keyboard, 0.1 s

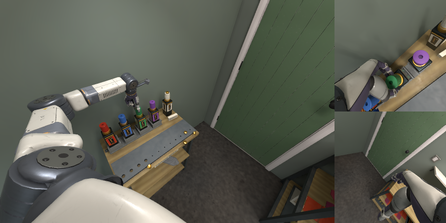R 587 373 -4, 0 100 0, 53 0 85, 96, tips 15 -12 123, 21 106 124, 4 106 125, -13 107 122, -28 104 102. L -197 536 577, 19 93 -33, 48 -38 -79, 36, tips 15 -20 124, 23 -70 125, 6 -70 125, -9 -40 58, -21 -39 52. Base. Head 32 44. Camera 765, 0 69 72, 100 0 0

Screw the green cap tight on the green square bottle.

L> d1 e12 x15 thumb 0 1 1 index 0 -1 0 middle 0 -1 1
